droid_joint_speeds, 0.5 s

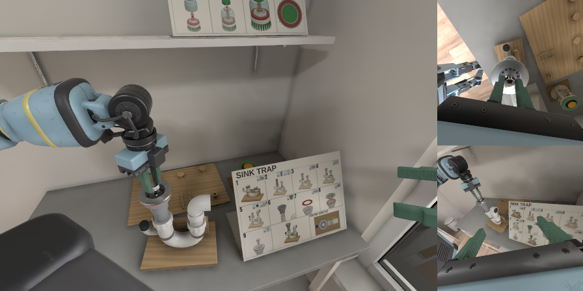R joints 63 49 -27 117 -76 66 -19, 443 -138 422, 23 89 -40, 96 -27 -4, 110. L joints 129 74 -106 127 -78 95 145, 338 344 309, -1 1 -100, 100 6 -1, 24. Torso joints 501. Base. Camera 115 40 646, 75 38 -55, 45 -89 0

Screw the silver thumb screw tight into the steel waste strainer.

[0.00, 0.00, 0.00, 0.00, 0.00, 0.00, 0.00, 0.00, -0.04, 0.01, -0.02, 0.02, -0.04, -0.04, 0.01, 1.00, -0.001, 0.000, 0.000, 0.000]
